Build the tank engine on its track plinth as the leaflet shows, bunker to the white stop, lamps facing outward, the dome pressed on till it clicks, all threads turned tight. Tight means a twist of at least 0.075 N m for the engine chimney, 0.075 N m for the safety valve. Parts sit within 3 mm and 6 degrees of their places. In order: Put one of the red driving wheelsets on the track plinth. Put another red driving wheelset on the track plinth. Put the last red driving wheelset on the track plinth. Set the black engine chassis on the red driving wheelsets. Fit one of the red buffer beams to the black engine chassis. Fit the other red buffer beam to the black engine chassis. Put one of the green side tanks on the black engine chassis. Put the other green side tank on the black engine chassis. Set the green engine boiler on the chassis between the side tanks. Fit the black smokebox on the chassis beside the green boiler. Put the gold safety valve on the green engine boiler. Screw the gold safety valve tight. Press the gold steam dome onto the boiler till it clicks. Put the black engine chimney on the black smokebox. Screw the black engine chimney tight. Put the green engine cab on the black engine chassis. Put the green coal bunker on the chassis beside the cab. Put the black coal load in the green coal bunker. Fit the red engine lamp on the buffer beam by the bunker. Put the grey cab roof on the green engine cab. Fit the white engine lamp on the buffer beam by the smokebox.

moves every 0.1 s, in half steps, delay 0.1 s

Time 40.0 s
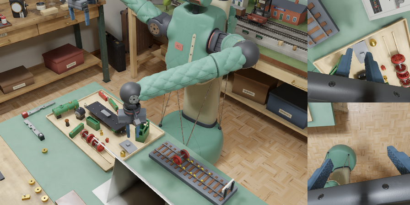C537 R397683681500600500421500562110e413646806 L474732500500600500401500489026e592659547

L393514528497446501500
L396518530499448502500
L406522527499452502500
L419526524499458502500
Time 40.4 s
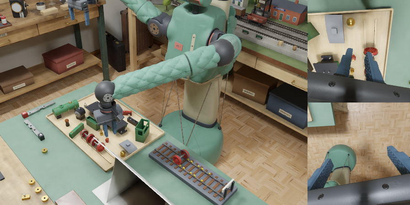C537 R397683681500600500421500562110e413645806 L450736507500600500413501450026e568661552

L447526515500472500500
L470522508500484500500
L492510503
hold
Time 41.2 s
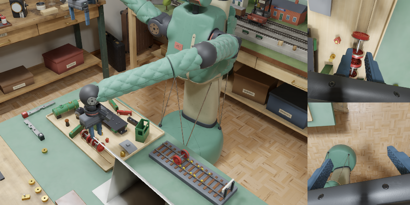C537 R398683681500600500421500562110e413645806 L436742511500600500427500432026e554665556

L504498500
hold
hold
L504496500
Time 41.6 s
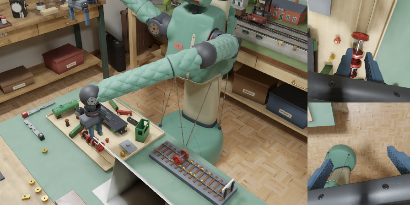C537 R397683681500600500421500562110e413645806 L436743511500600500427500432026e554665556

hold
hold
L504510502
L504528502499500502500
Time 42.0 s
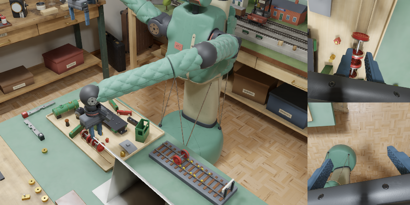C537 R397683681500600500421500562110e413645806 L437742511500600500427500432026e554665556

L504544502
L502552501e483552488
L502548501e484558486
L504536500500500500474
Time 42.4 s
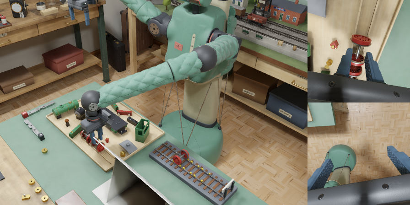C537 R398683681500600500421500562110e413645806 L436751511500600500427500432026e554670554

L504518502
hold
hold
hold
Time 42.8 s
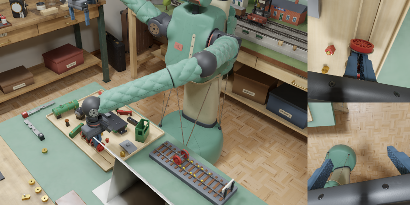C537 R398683681500600500421500562110e413645806 L436757511500600500427500432007e554674552

hold
L507478499
L515458496500504500500
L541440488500516500500
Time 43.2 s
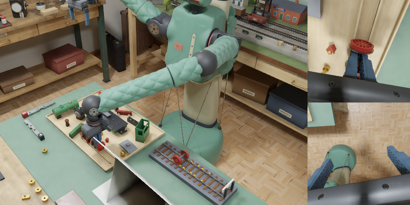C537 R397683681500600500421500562110e413645806 L437754511500600500427500432007e555673552

L569438479500530500500
L596438469502538501500
L606450465502544501500
L611454463500548500500
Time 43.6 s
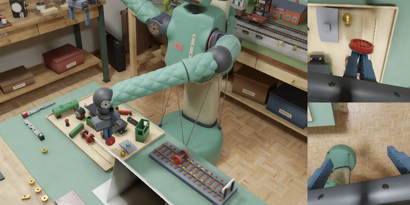C537 R398683681500600500421500562110e413645806 L453742505500600500413500451007e569667549

L611460465501548498500e580494484
L613462464501548498500e585498486
L617466461500550500500e590504486
L619472462500550500500e589510488
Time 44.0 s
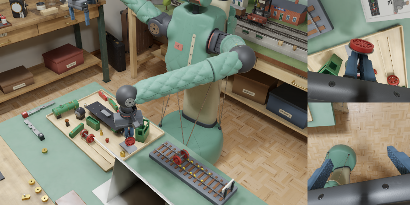C537 R397683681500600500421500562110e413646806 L476734497500600500401500486007e591664545

L619476462500550500500e581512491
L616482463500550500500
L614484462500550500500
L619490462501550498500
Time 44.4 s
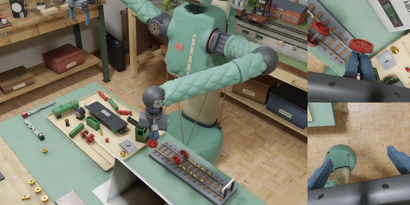C537 R398683681500600500421500562110e413646806 L501730489499600500403499524007e614665543

L619498462501550498500
L617508461500550500500e573528503
L611524465500548500500e566528504
L587544474500538500500
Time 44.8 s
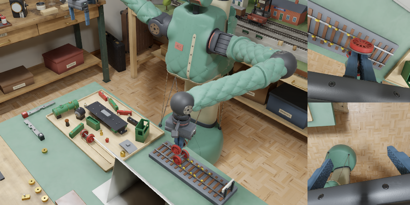C537 R398683681500600500421500562110e413646806 L527731480500600500418500558007e634670544

L562558480500526500500
L533556491500514500500
L510542498
L501520503
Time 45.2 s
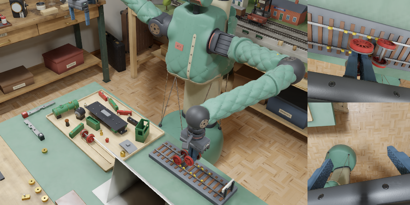C537 R398683681500600500421500562110e413646806 L538743476499600500429499571007e645677544

hold
L501496503
hold
hold
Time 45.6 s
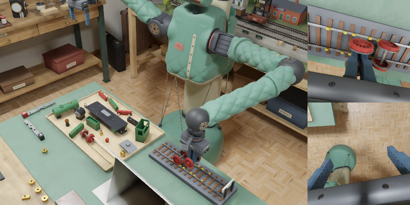C537 R398683681500600500421500562110e413646806 L538745476499600500429500571007e645679544

hold
L499496502
L498496504
hold
hold
